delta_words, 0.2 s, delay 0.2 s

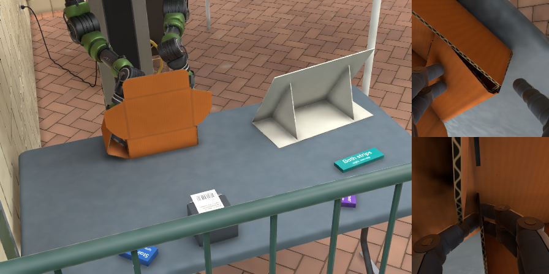R -340 1101 1585, 13 96 -24, 95 -5 30, 0, tips 0 -7 145, 12 6 147, -12 7 146. L -134 1070 1732, -4 88 -46, 66 37 66, 81, tips 0 49 146, 12 -51 146, -12 -48 147. Base. Camera 1876, -3 57 82, 100 5 0

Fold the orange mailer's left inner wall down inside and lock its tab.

R left 1 down 7 away 2 tipaway 0t500527485i500472483m500478487 L right 16 up 8 near 24 tipaway 5 cw 19 tipright 9 close 4t500500500i500506501m500500500 B500500500
